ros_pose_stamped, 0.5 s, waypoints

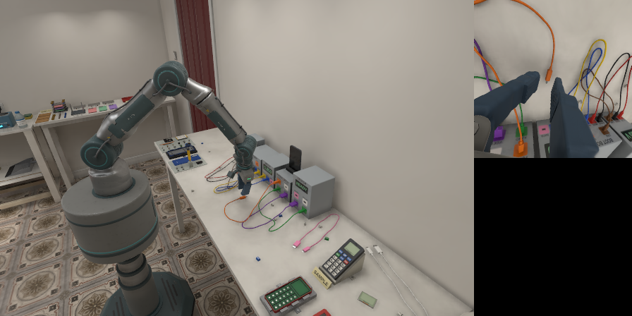R 541 -201 71, 5 29 -96, 14 94 29, 25. Base. Camera 39 -1110 776, 42 78 -47, 87 -49 -5
pose: {position: {x: 0.5411, y: -0.2013, z: 0.0713}, orientation: {x: 0.075, y: 0.986, z: 0.148, w: 0.015}}
gripper: {position: 0.0248}
base: {forward: 0.0000, left: 0.0000, turn_left: 0.000}

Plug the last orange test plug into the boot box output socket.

pose: {position: {x: 0.5366, y: -0.1916, z: 0.0406}, orientation: {x: 0.078, y: 0.982, z: 0.170, w: 0.014}}
base: {forward: 0.0002, left: 0.0000, turn_left: 0.000}
